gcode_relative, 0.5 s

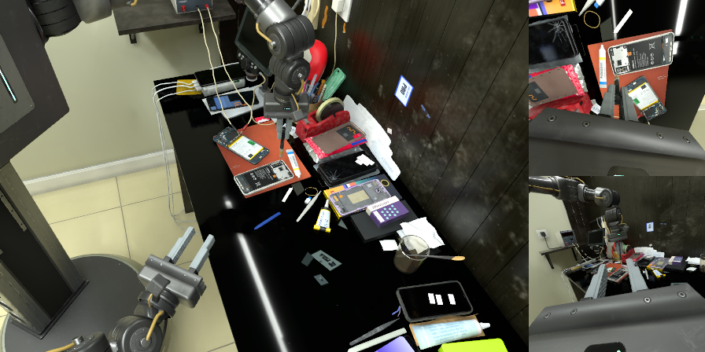R 487 82 195, 1 99 11, 100 -1 5, 34. L 488 504 121, 0 0 -100, -89 -45 0, 9. Camera 763 -273 879, -25 61 -75, 91 42 4

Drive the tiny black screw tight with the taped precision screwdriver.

T2 G91 G1 X1.3 Y2.1 Z0.0 A-0.1 B0.1 C60.0 S0.0
